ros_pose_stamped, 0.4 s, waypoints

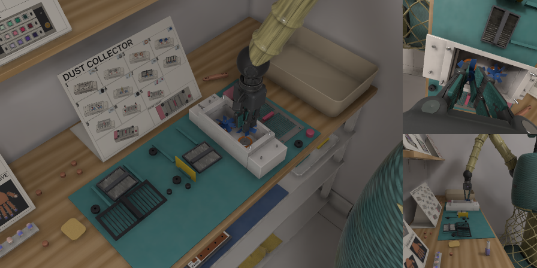R 613 -145 123, 0 1 -100, 100 -9 0, 15. Base. Camera 83 604 1124, 45 -47 -76, -73 -69 0
pose: {position: {x: 0.6126, y: -0.1454, z: 0.1233}, orientation: {x: -0.739, y: -0.674, z: -0.003, w: 0.003}}
gripper: {position: 0.0148}
base: {forward: 0.0000, left: 0.0000, turn_left: 0.000}

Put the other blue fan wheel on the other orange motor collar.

pose: {position: {x: 0.6109, y: -0.1478, z: 0.0856}, orientation: {x: -0.739, y: -0.673, z: 0.000, w: 0.001}}
gripper: {position: 0.0000}
